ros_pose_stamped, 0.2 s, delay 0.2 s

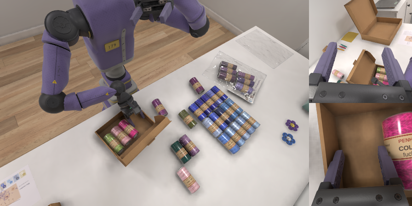R 348 -74 27, 62 10 -78, 16 -99 -1, 50. L 305 -3 464, 57 -82 -7, -78 -51 -35, 68. Camera 587 -216 678, -36 35 -87, 60 80 8
right_pose: {position: {x: 0.3482, y: -0.0736, z: 0.0267}, orientation: {x: -0.940, y: -0.074, z: -0.331, w: 0.029}}
right_gripper: {position: 0.0503}
left_pose: {position: {x: 0.3054, y: -0.0034, z: 0.4638}, orientation: {x: 0.577, y: -0.451, z: 0.651, w: 0.202}}
left_gripper: {position: 0.0680}

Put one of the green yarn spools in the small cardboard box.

right_pose: {position: {x: 0.3432, y: -0.0734, z: 0.0552}, orientation: {x: -0.940, y: -0.074, z: -0.331, w: 0.029}}
right_gripper: {position: 0.0464}
left_pose: {position: {x: 0.3055, y: -0.0033, z: 0.4637}, orientation: {x: 0.577, y: -0.451, z: 0.651, w: 0.202}}
